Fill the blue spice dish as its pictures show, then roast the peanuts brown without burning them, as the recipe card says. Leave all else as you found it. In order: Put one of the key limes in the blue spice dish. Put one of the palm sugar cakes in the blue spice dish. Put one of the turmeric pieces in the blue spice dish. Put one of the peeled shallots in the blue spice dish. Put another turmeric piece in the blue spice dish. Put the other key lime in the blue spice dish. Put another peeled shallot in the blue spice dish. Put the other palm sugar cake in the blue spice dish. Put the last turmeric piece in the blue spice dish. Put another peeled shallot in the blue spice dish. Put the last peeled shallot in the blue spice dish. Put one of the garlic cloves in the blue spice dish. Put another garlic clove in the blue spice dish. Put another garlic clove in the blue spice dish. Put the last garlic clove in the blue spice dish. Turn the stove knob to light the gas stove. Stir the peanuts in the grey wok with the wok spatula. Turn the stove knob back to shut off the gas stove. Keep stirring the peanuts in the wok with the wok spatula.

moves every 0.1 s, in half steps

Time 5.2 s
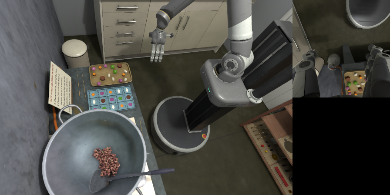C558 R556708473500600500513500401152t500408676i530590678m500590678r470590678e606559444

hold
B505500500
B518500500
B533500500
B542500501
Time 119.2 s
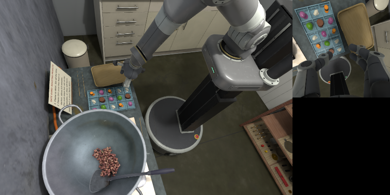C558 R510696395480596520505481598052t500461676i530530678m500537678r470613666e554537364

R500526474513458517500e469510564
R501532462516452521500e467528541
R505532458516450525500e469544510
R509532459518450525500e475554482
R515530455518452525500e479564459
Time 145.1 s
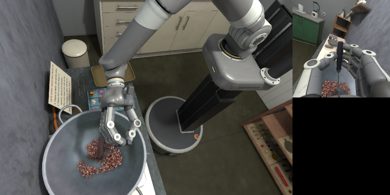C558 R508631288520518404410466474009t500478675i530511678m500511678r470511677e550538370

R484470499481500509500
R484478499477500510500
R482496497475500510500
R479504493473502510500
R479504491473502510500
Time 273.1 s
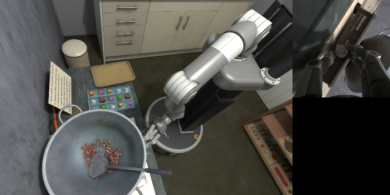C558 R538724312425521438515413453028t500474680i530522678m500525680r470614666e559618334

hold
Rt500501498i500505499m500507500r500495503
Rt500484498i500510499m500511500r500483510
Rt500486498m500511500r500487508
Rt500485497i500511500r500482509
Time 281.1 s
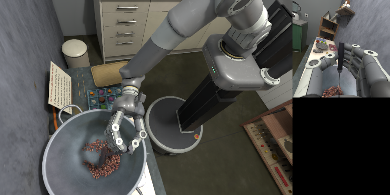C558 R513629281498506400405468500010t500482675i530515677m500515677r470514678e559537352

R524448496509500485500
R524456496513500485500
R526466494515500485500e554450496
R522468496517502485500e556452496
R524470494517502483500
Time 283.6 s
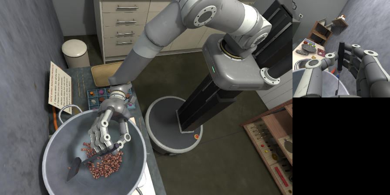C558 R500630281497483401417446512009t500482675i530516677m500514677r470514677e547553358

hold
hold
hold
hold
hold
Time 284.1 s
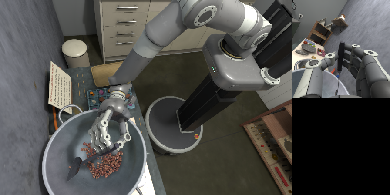C558 R500630281497483401417446512009t500482675i530516677m500514677r470513677e547553358

R516510501500496494500
R532520502501494486500
R538512503503496482500
R536496501505496484500e514476495
R536490499505496484500e519470491
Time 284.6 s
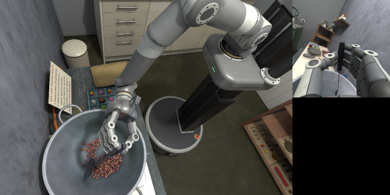C558 R507632282498485401411456509009t500482675i530516677m500514677r470513677e548551358

R534484498505496482500
R530468498505496482500
R526454500507496485500
R528452498507498485500
R530456496507498483500
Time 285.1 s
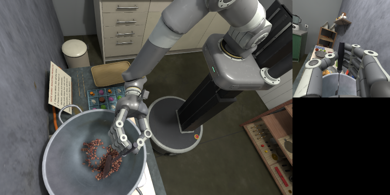C558 R516623281499492400404472504009t500482675i530515677m500514677r470514677e555538358

R532460494507496481500e542448499
R530464496509498481500
R528476496509498483500
R522490496507498485500
R500522498504500498500
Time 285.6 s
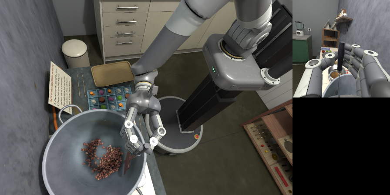C558 R524616280500500400401489500009t500482675i530515677m500514677r470514677e565527358

R478550504503500512500
R466552506503500518500
R466540506503500520500e481534481
R468528506503500520500
R468524506503500518500
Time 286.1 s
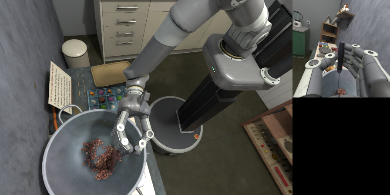C558 R517627281500503400403474500009t500482675i530516677m500514677r470513677e559536354

R465520509503502518500
R467514508505502518500
R470496506507502518500
R474480504509500515500
R476476506515500511500
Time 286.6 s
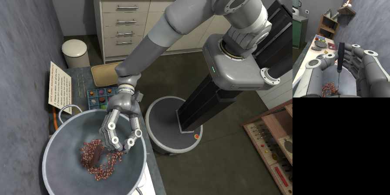C558 R508629282499508400409459498009t500482675i530516677m500514677r470513677e558538353

R477478510519500511500e533472484
R475484510521500511500e533476482
R475490510523498510500e529480484
R475500514523498510500
R479510514519500509500
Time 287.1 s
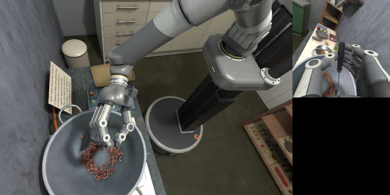C558 R501626286498527404413452488009t500482675i530516677m500514677r470514677e566532349

R502524504508502497500
R525530490495504488500
R535520485489504485500
R537506487489504485500
R537496489491504483500t500526488i500484493m500481491
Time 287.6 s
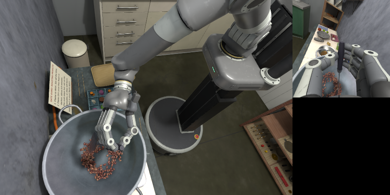C558 R506632284498525403409460492009t500482675i530515677m500514677r470514677e564533349

R535490489491502483500e504494504
R533484490489502485500e502494506
R531478492487502485500e499490512
R526466496483500489500e495490518
R518458499477500494500
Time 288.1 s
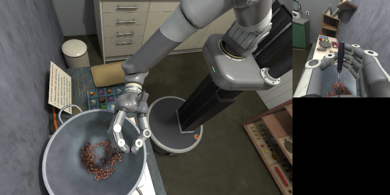C558 R515626281499513401404473498009t500481675i530515677m500514677r470513677e565531352

R516466497474500496500
R518480497471500494500
R520484497471498494500
R520486499471498494500
R520490497471498494500
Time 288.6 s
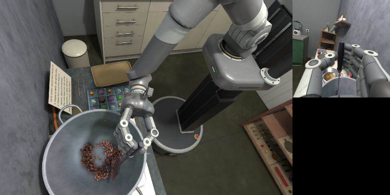C558 R520618280499487401402479504009t500481675i530515677m500514677r470513677e556535359

R516498497476498496500e465542513
R508500497486498497500
hold
hold
hold
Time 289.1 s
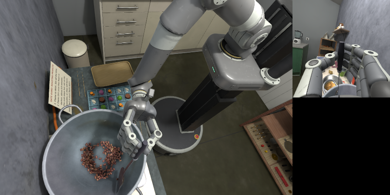C558 R522618280500476403402482505009t500481675i530515677m500514677r470513677e552541361

hold
hold
R488528505503500508500
R475554508509500513500
R465552509511502515500
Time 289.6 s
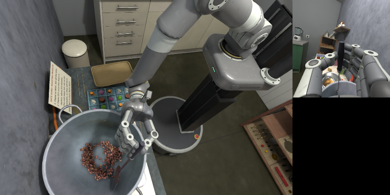C558 R520624281501479402403477504009t500481675i530515677m500514677r470513677e550545360

R466534506509502517500
R468522506509504517500e505510480
R468518504511506517500e508504477
R466512502511504517500
R466502504511504515500
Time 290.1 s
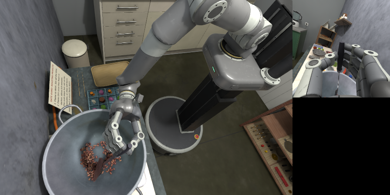C558 R510631282501489401408461504009t500481675i530515677m500514677r470513677e550549356

R470482506513504515500
R474466506513502513500
R472474506515502513500
R468490506515502515500
R467506508515502515500e513498481
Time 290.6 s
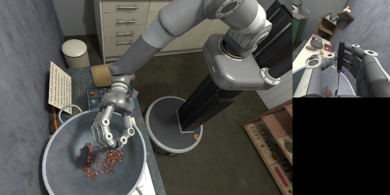C558 R502627283499502400414449500009t500481675i530515677m500514677r470513677e555542353

R473518508513500511500
R498524502508500499500
R524526496501502490500
R538516495497502484500
R538502495497500482500
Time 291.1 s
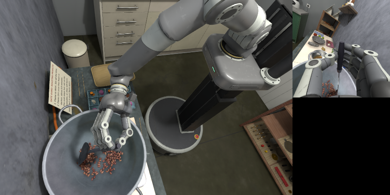C558 R503633284499507400412452497009t500481675i530515677m500514677r470513677e556543351

R536494495497500482500
R536490493497500482500e510486499
R536488493497498482500e512484499
R534482494499498482500
R528464496503500484500
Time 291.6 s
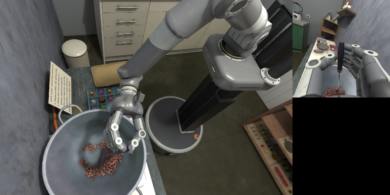C558 R513630282500505400405468498009t500481676i530515677m500514677r470514677e559539352

R524448498507500485500
R524452498511500485500
R526464496515500485500
R524468494515500485500e554452496
R524468494515500485500
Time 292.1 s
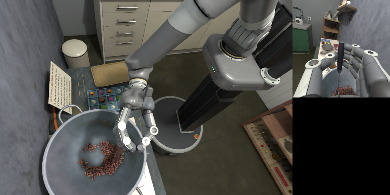C558 R519619281501516401402483496009t500481676i530515677m500514677r470513677e571524353

R524476496515502485500
R518488499513502487500
R498524500508500499500
R476556504501496512500
R466558504495496518500
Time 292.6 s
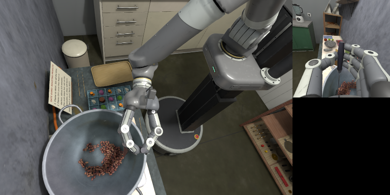C558 R521622281502524403401487495009t500481676i530515677m500514677r470513677e574523352

R465542509495496520500e463546483
R469528510497496520500
R469524508497498520500
R464520507495498520500
R464512507495498520500
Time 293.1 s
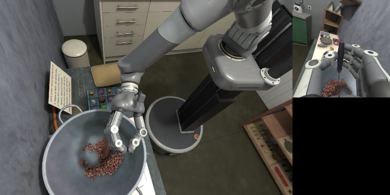C558 R511630282501521402405468492009t500481676i530515677m500514677r470513677e565533349

R474488506489500517500
R484470503483500513500
R486478501477500512500
R484494499473500512500e457544517
R482504495471500512500
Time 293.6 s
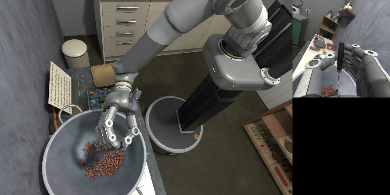C558 R505627283499503400411455499009t500481676i530515677m500514677r470513677e557540354

R483506493471500514500
R483514493473502512500
R483520493475502512500
R492514495484502507500
R498504498
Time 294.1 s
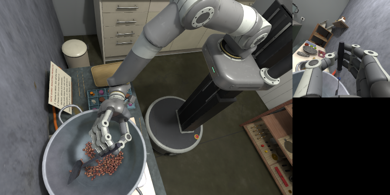C558 R501630281499481402416447511009t500481676i530515677m500514677r470513677e546555358

hold
hold
hold
R500500500
hold
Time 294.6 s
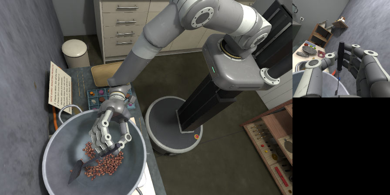C558 R501630281499481402416447511009t500481676i530515677m500514677r470513677e546555358

R506502502500498500500
R518512505503494492500
R530518506505492486500
R536508505507494483500
R534496504507496481500e515472491
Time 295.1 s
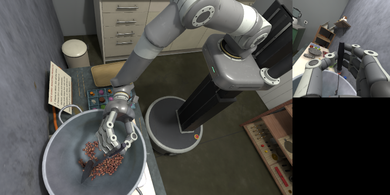C558 R507632282502484401411456506009t500481676i530515677m500514677r470513677e546553358

R534488502507496481500
R534480500507496483500
R530462500507496485500
R526448500507498485500
R528452498507498483500
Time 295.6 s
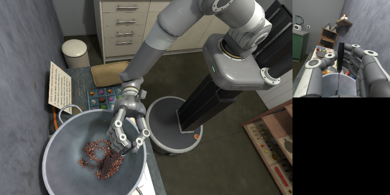C558 R516624282502491400404470501009t500481676i530515677m500514677r470513677e554540358

R530460498509496483500e540448497
R530464496509496483500
R530466496509498481500
R528476496509500481500
R518496499507500487500
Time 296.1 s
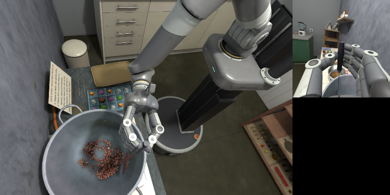C558 R524615281503499400401488498009t500481676i530515677m500514677r470513677e564527358

R496530498504500502500
R476554502503498514500
R466550504503498518500e475544482
R466536506503500520500e483534483
R470528506503502520500e487526487
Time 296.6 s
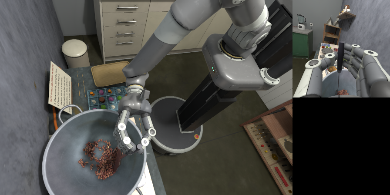C558 R518626282503503400403478496009t500481676i530515677m500514677r470513677e559535355

R466524506503502518500
R464520505503502518500
R464514507503500520500
R470498504505500518500
R472486506507500514500
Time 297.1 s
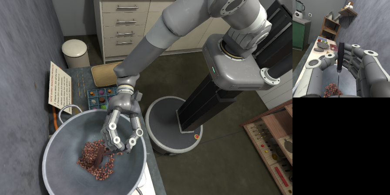C558 R509630283502507400408462495009t500481676i530515677m500514677r470513677e557540353

R478476506515500511500
R478476508521500511500e539466481
R480482507523500510500i500485494m500480491r500486494
R479492510523500510500
R475504514523498508500
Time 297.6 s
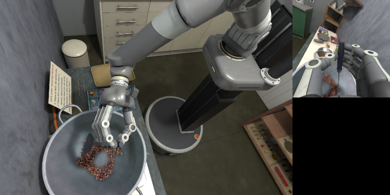C558 R503626285501525403412454487009t500481676i530515677m500514677r470513677e565533350

R485514511516498505500
R508524499504502498500
R529526490495504488500
R537516487491504485500
R535502489491504483500e498500500
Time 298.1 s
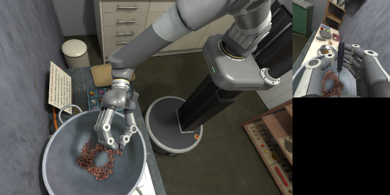C558 R506632285502527404409460487009t500481676i530515677m500514677r470513677e564534349

R535492491491504483500e502496502
R535486491489502485500
R529476492487502487500
R526466494483502487500
R520464497479500491500
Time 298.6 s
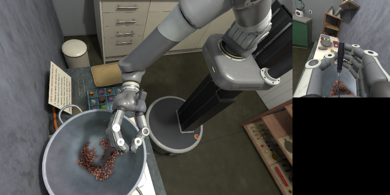C558 R514626282502515401404473494009t500481676i530515677m500514677r470513677e565531352

R516468499476500496500
R516478499473500494500
R518484499471498494500
R518486499470498494500e461534521
R518486497470498494500
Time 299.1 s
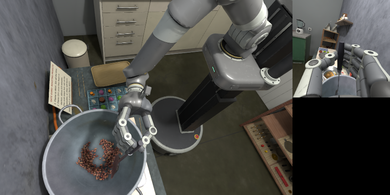C558 R519620282502493400403477499009t500481676i530515677m500514677r470513677e557536359

R518492495473498494500
R514498495478498496500
hold
R502500500496498500500
hold
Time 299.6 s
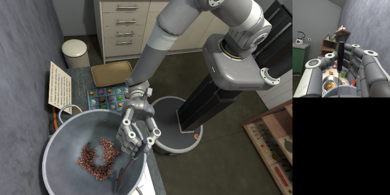C558 R522618281503474403402481502009t500481676i530515677m500514677r470513677e550543362

R500500502498500500500
hold
hold
hold
hold
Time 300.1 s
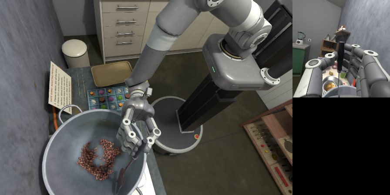C558 R522618281503474404402481502009t500481676i530515677m500514677r470513677e550543362

hold
R486526501504502506500
R474552504509504513500
R468552504511504517500e494530476
R466536504511506517500
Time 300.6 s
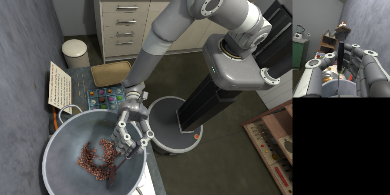C558 R517627281503479402404473503009t500481676i530515677m500514677r470513677e548548359

R468522504511506517500
R466516506511504517500
R466508504511504515500
R468498504511504515500
R472482504513504515500
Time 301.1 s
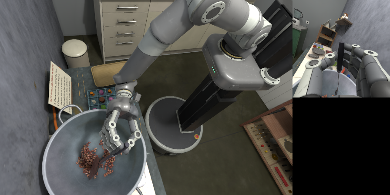C558 R508631282502490401409458502009t500481676i530515677m500514677r470513677e550549356

R474470506515502513500e529464484
R472476506515502513500e529470482
R468490506515502515500e521482482
R466506506515502515500
R472516506515502511500
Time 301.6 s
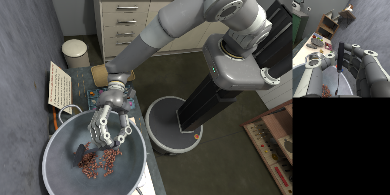C558 R500627284501505400416446497009t500481676i530515677m500514677r470513677e555543352

R500526502508500499500
R524524498501500490500
R536516495499502484500
R536504495497502482500
R538494495497500482500
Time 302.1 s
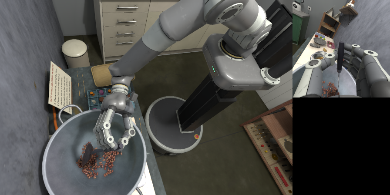C558 R505633283501507400411455496009t500481676i530515677m500514677r470513677e556543351

R536490495499498482500e510486501
R536488495499498482500e512484499
R534482496499500482500e512480503
R528464496501500484500e525462506
R522450498507498485500e540448505
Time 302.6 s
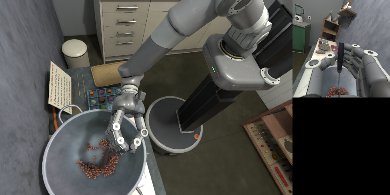C558 R514627282502506400405470497009t500481676i530515677m500514677r470513677e560536352

R522452498513500487500
R524464496517500485500
R524470494517500485500
R522470496517502485500
R522476498517502485500
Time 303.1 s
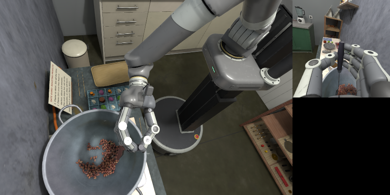C558 R520618281503519402402484494009t500481676i530515677m500514677r470513677e574522353

R518490499515502489500
R498524500508500501500
R476554504499496512500e464542475
R466556504495494518500
R464542507495496520500
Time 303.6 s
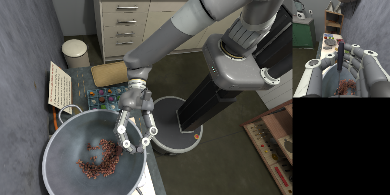C558 R518625282504525403402482492009t500481676i530515677m500514677r470513677e572526349

R469528508495498520500
R469522508495498520500
R464518507495498518500
R466510506493498519500
R476488506487498517500
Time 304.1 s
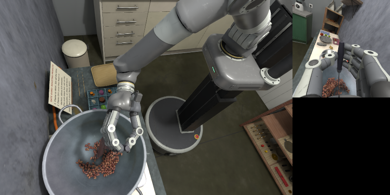C558 R509631283502521402407464491009t500481676i530515677m500514677r470513677e563535349

R484470501481500511500
R486478499477500512500e471522516
R486496499473500512500e459542515
R484504495471500512500
R482506495473502512500
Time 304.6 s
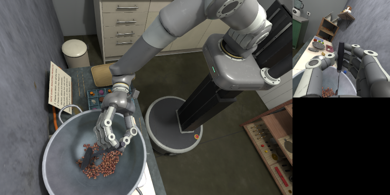C558 R504627283501498400412452500009t500481676i530515677m500514677r470513677e554543354

R484514495473502512500
R485520493477502512500
R490516495486502507500
R496504498494500502500
hold
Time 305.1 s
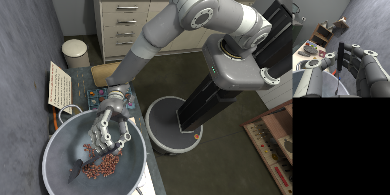C558 R501630281501481402416447509009t500481676i530515677m500514677r470513677e546555358

hold
R500500500
hold
hold
R516510505502496494500
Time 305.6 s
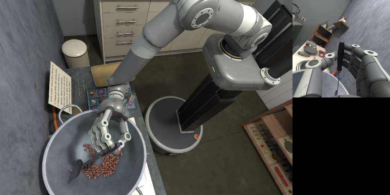C558 R501630281501481402416447509009t500481676i530515677m500514677r470513677e546555358

R531520508505492486500
R536512505507494483500
R534496504507496483500e516474493
R536488501507496483500e519470491
R534484500507496483500
